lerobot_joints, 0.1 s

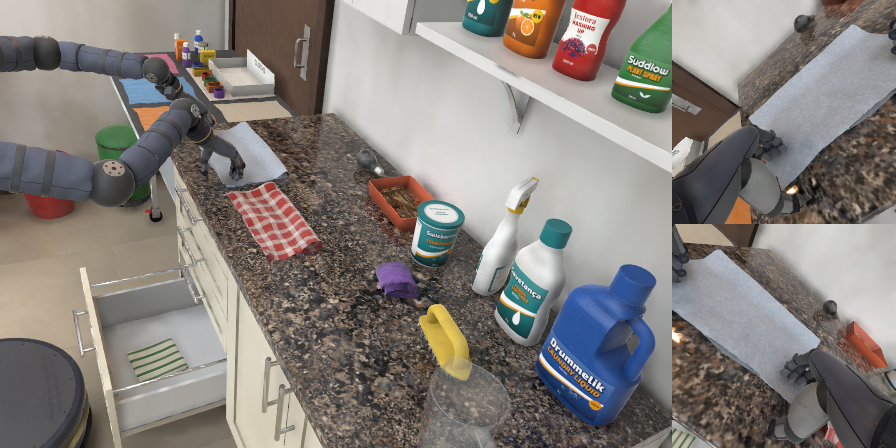R joints 72 13 -70 68 42 -73 48, 690 -33 743, -4 0 -100, 100 7 -4, 61, tips 15 9 124, 21 85 125, 4 85 125, -13 85 121, -27 88 109. L joints 76 38 -78 75 58 -60 37, 697 224 742, -3 0 -100, -100 7 3, 62, tips 15 -8 124, 21 -85 126, 4 -85 125, -12 -85 122, -28 -88 109. Torso joints 693. Base. Camera 269 -1289 1509, 45 69 -56, 87 -47 12
{"right_j1.pos": 71.6, "right_j2.pos": 12.9, "right_j3.pos": -69.9, "right_j4.pos": 67.7, "right_j5.pos": 41.7, "right_j6.pos": -73.0, "right_j7.pos": 48.3, "right_grip.pos": 64, "right_thumb_x.pos": 14.9, "right_thumb_y.pos": 8.5, "right_thumb_z.pos": 124.0, "right_index_x.pos": 21.3, "right_index_y.pos": 84.7, "right_index_z.pos": 125.2, "right_middle_x.pos": 3.8, "right_middle_y.pos": 85.0, "right_middle_z.pos": 125.0, "right_ring_x.pos": -12.6, "right_ring_y.pos": 85.3, "right_ring_z.pos": 121.3, "right_little_x.pos": -27.4, "right_little_y.pos": 88.0, "right_little_z.pos": 109.1, "left_j1.pos": 75.8, "left_j2.pos": 37.7, "left_j3.pos": -78.0, "left_j4.pos": 74.6, "left_j5.pos": 58.0, "left_j6.pos": -60.5, "left_j7.pos": 37.0, "left_grip.pos": 65, "left_thumb_x.pos": 14.6, "left_thumb_y.pos": -8.0, "left_thumb_z.pos": 124.4, "left_index_x.pos": 20.8, "left_index_y.pos": -85.3, "left_index_z.pos": 125.7, "left_middle_x.pos": 3.9, "left_middle_y.pos": -85.3, "left_middle_z.pos": 125.4, "left_ring_x.pos": -12.4, "left_ring_y.pos": -85.4, "left_ring_z.pos": 122.0, "left_little_x.pos": -27.7, "left_little_y.pos": -87.7, "left_little_z.pos": 109.2, "t1.pos": 692.6, "forward.pos": 0.0, "left.pos": 0.0, "turn_left.pos": 0.0}

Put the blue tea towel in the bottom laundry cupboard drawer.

{"right_j1.pos": 71.6, "right_j2.pos": 12.9, "right_j3.pos": -69.9, "right_j4.pos": 67.7, "right_j5.pos": 41.6, "right_j6.pos": -73.0, "right_j7.pos": 48.3, "right_grip.pos": 64, "right_thumb_x.pos": 15.0, "right_thumb_y.pos": 8.3, "right_thumb_z.pos": 124.0, "right_index_x.pos": 21.2, "right_index_y.pos": 84.9, "right_index_z.pos": 125.2, "right_middle_x.pos": 3.8, "right_middle_y.pos": 85.2, "right_middle_z.pos": 125.0, "right_ring_x.pos": -12.5, "right_ring_y.pos": 85.5, "right_ring_z.pos": 121.3, "right_little_x.pos": -27.4, "right_little_y.pos": 87.5, "right_little_z.pos": 109.0, "left_j1.pos": 75.7, "left_j2.pos": 37.6, "left_j3.pos": -78.0, "left_j4.pos": 74.4, "left_j5.pos": 58.0, "left_j6.pos": -60.3, "left_j7.pos": 36.9, "left_grip.pos": 65, "left_thumb_x.pos": 14.6, "left_thumb_y.pos": -8.1, "left_thumb_z.pos": 124.4, "left_index_x.pos": 20.7, "left_index_y.pos": -85.6, "left_index_z.pos": 125.7, "left_middle_x.pos": 4.0, "left_middle_y.pos": -85.5, "left_middle_z.pos": 125.5, "left_ring_x.pos": -12.4, "left_ring_y.pos": -85.6, "left_ring_z.pos": 122.0, "left_little_x.pos": -27.7, "left_little_y.pos": -87.4, "left_little_z.pos": 109.1, "t1.pos": 692.6, "forward.pos": 0.0, "left.pos": 0.0, "turn_left.pos": 0.0}
